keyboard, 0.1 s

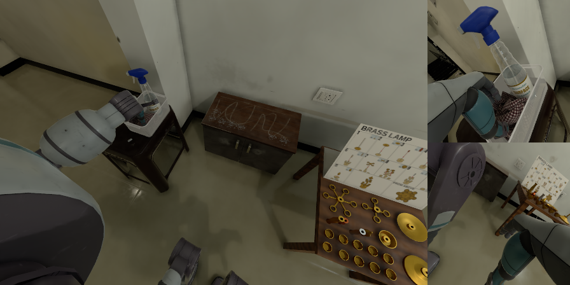R 226 871 -282, 0 100 0, 50 -1 87, 119, tips 21 -14 152, 30 130 154, 6 130 155. L -366 616 534, -7 99 10, 56 13 -82, 59, tips 21 -19 153, 29 -97 154, 6 -99 154. Base. Head 30 58. Camera 1213, 0 85 53, 100 0 0

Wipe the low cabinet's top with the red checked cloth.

L> f11 x2 thumb 0 -1 0 index 0 1 0
